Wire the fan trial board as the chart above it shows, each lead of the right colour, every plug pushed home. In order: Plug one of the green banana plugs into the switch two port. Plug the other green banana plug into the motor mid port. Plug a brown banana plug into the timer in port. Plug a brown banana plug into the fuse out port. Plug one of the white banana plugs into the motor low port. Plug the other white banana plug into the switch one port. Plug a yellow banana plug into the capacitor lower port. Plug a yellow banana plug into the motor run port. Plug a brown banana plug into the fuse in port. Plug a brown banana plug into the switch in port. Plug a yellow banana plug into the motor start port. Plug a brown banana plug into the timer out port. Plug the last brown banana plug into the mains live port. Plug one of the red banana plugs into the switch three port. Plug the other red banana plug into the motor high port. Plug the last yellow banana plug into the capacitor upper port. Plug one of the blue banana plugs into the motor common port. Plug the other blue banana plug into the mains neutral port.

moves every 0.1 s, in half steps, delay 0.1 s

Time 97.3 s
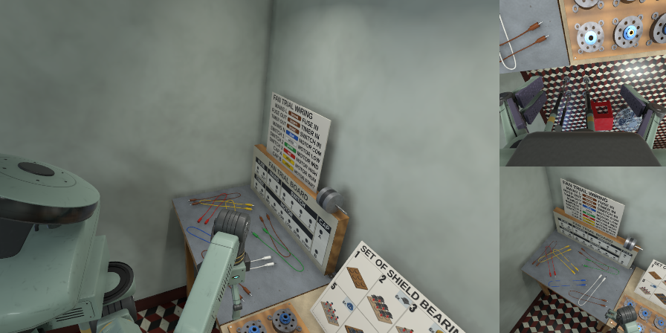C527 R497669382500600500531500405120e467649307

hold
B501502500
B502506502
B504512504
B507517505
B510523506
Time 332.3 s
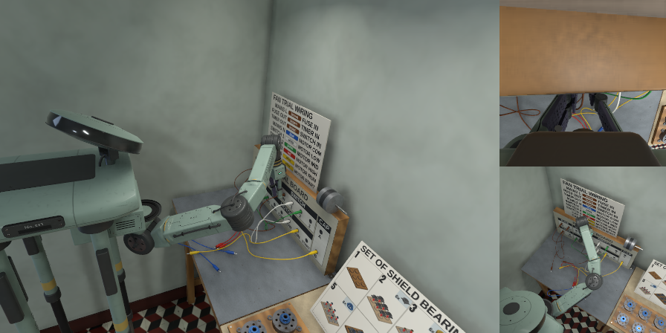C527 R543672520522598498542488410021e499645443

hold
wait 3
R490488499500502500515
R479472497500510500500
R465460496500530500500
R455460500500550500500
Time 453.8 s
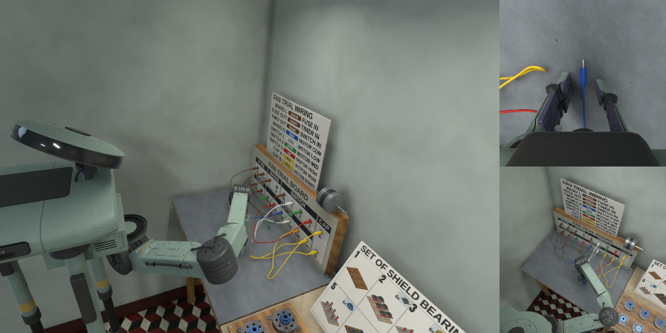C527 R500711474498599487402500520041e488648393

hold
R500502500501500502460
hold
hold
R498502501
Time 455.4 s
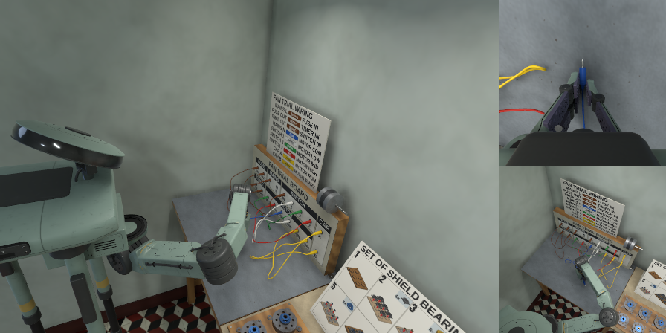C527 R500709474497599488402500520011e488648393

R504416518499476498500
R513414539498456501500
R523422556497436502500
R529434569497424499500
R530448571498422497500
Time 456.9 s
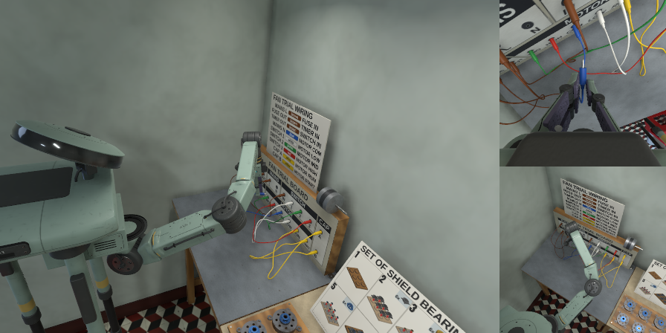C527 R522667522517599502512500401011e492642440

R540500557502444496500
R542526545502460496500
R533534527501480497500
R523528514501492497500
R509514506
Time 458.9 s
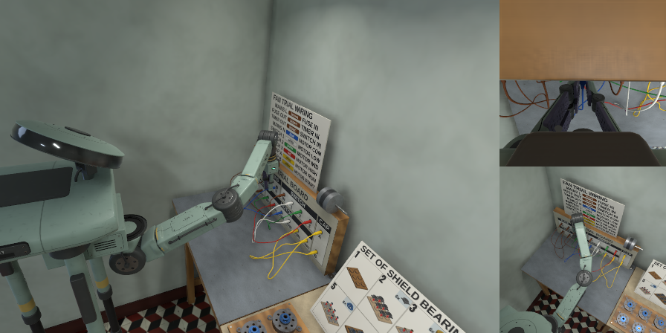C527 R534671534512599506543500410011e490646455

R510502505503500493500
R512502504505500492500
R515502505505500492500
R516500507
R517502508
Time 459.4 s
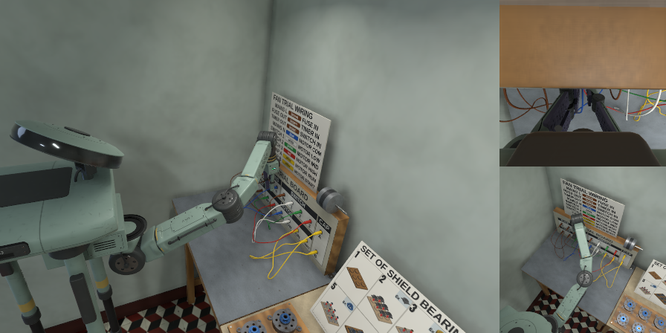C527 R536672535516598508543500410011e491646455

R516502507
R516502507
hold
R509504504
R506504501
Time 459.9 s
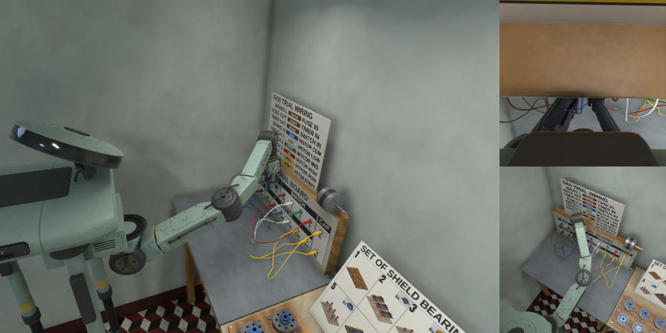C527 R537672535516598507543500410011e490646456

R502504499
R501502497
hold
R502502499
hold
hold
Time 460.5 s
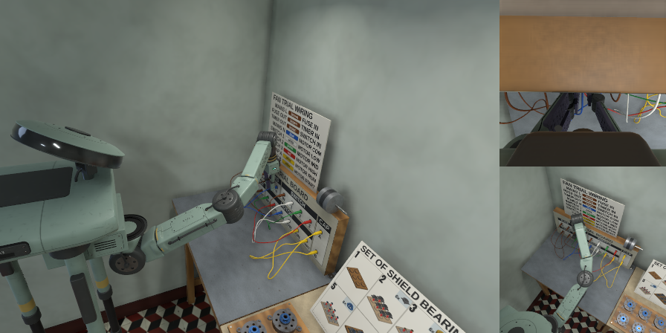C527 R537672535518598509543500410011e491646454

R500502500500502500515
hold
hold
hold
hold
hold
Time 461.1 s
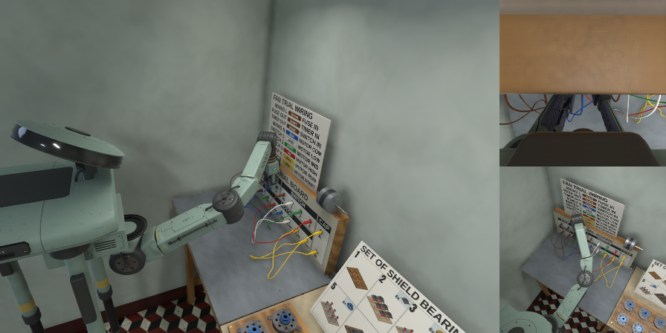C527 R537672535518598508542500409026e491646454

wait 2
R492488495500500500540
R483474487501500497540
R465452475505500490540
R450438465508500483540
R438424454510500478540
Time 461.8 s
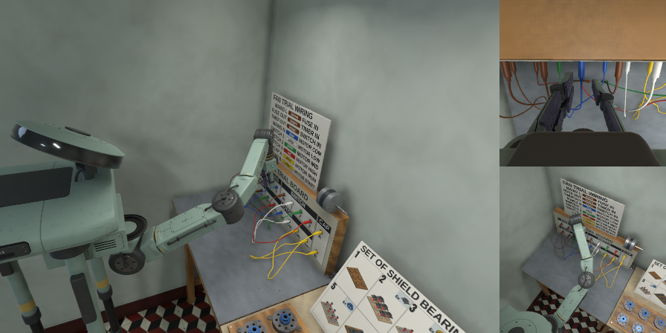C527 R531665532523597511542500409040e491641444

R431422446512500474540
R429422443514500473540
R426422442514500470540e480464411
R429426443513500468540e478470419
R432432443514500470540
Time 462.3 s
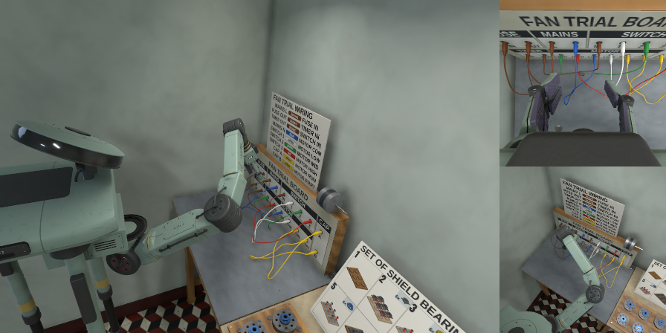C527 R513644517547585522542500409084e487631420

R439440448514500473500
R450450458510500478500
R466466472507500484500
R477478482505500490500
R489488490501500494500
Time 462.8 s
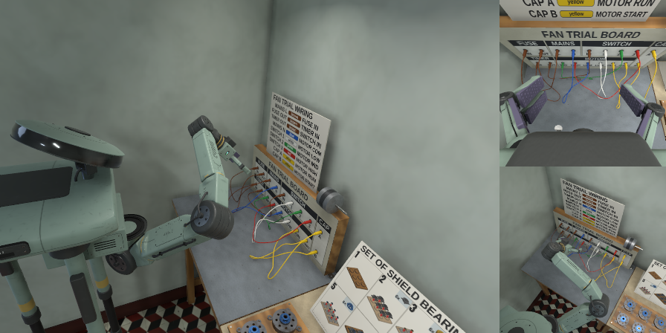C527 R500631506564570530543500409120e482626408

hold
hold
hold
hold
hold
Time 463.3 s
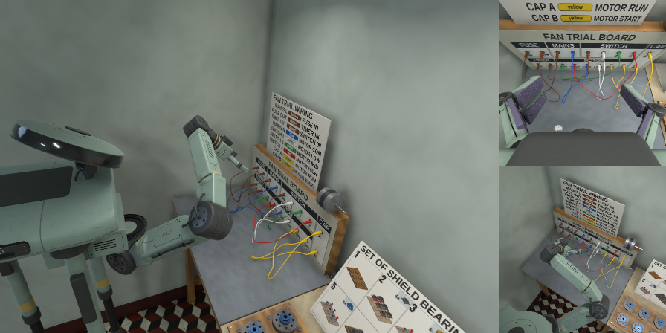C527 R499630506565569530542500409120e481626408

hold
hold
hold
hold
hold
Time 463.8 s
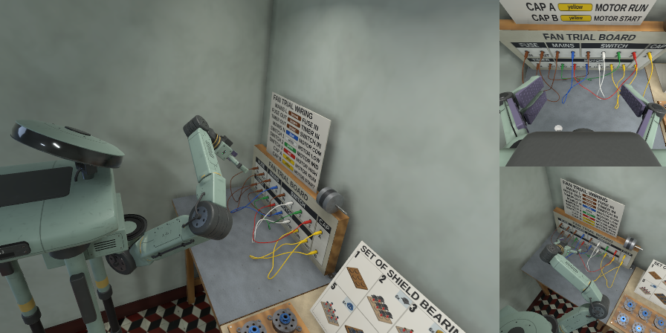C527 R499630506565569530542500409120e481626408

done
